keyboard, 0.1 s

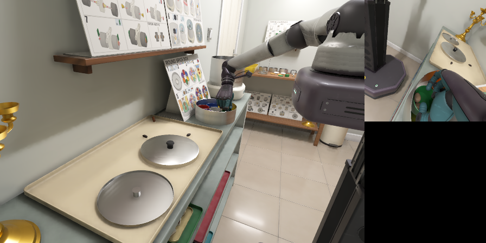R 247 358 957, 16 98 -8, -42 0 -91, 17, tips 17 24 107, 17 69 108, 7 44 69, -10 40 60, -22 40 55. Base. Camera 400, 2 40 92, 100 -4 0

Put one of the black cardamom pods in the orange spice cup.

> a5 r8 s2 x1 middle -1 0 2 little 0 0 2
